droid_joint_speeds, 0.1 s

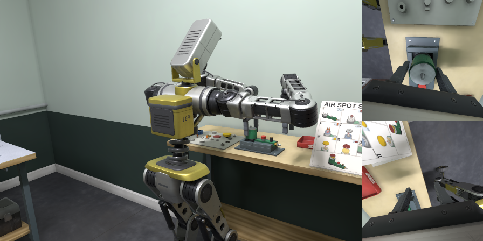R joints 119 96 -102 131 99 -104 -54, 277 -369 159, 0 0 -100, -100 -3 0, 58. L joints 101 -9 -104 78 104 -77 165, 387 -122 84, 0 0 -100, 99 -15 0, 67. Torso joints 405. Base. Camera -975 -908 536, 71 67 -23, 67 -74 -6

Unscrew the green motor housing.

[0.00, 0.00, 0.00, 0.00, 0.00, 0.00, 0.00, 0.47, -0.01, 0.00, 0.01, -0.01, -0.01, -0.01, -0.67, 0.35, 0.000, 0.000, 0.000, 0.00]
